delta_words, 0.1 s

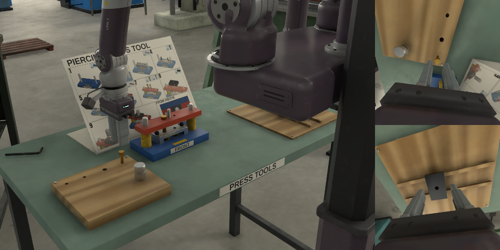R 340 551 1405, -1 100 0, -59 0 81, 64. L -192 518 1049, 2 100 0, -65 1 76, 27. Base. Camera 594, -1 42 91, 100 2 0

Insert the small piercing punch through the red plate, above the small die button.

R right 1 tipaway 0 L down 6 tipaway 0 B500500500
